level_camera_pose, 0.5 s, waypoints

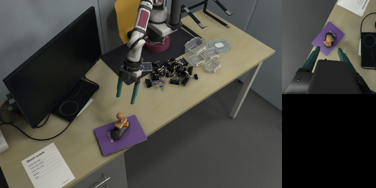R -66 843 687, -20 92 -35, -85 2 52, 62. Camera 1037, 0 77 64, 100 0 0
R483711422480592465415502552062

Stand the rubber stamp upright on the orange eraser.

done
